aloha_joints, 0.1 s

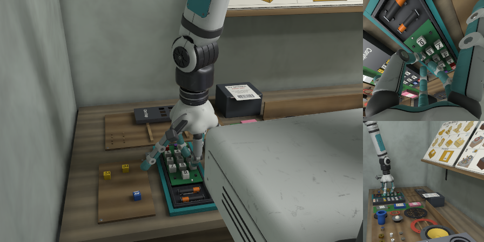R joints -19 37 123 -12 15 36, 480 132 869, 10 -3 -99, 99 -10 10, 22, tips 0 -19 147, 112 -36 130, 11 15 147, -11 15 146, -111 -36 131. Torso joints 762. Base. Camera -133 320 1289, 86 -23 -46, -25 -97 0
[-0.333, 0.646, 2.148, -0.215, 0.268, 0.636, 0.14, 0.000, -0.019, 0.147, 0.112, -0.036, 0.130, 0.011, 0.015, 0.147, -0.011, 0.015, 0.146, -0.111, -0.036, 0.131, 0.762, 0.000, 0.000, 0.000]

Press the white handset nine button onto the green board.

[-0.313, 0.664, 2.110, -0.133, 0.288, 0.536, 0.14, 0.000, -0.019, 0.147, 0.114, -0.037, 0.128, 0.011, 0.015, 0.147, -0.011, 0.015, 0.146, -0.113, -0.037, 0.129, 0.762, 0.000, 0.000, 0.000]
